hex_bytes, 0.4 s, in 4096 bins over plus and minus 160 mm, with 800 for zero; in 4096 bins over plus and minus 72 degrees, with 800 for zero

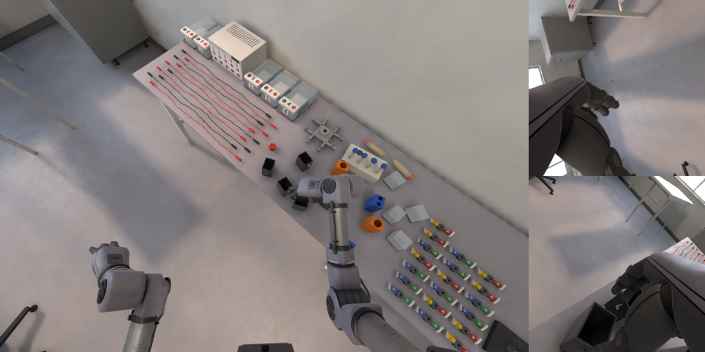R 154 788 212, 1 100 -1, -95 1 30, 65, tips 15 7 125, 24 87 125, 5 87 125, -11 40 66, -27 37 59. L -449 655 -41, -68 63 -36, 24 -27 -93, 96, tips 15 12 123, 26 -105 124, 5 -106 125, -16 -106 122, -40 -102 103. Base. Camera 916, 0 93 36, 100 0 0

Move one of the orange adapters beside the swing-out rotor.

800800800800800800534800800800800800800800800800800800800800800800800800800800800800000800800800800800800800800800800800800800800800A4D8E9800
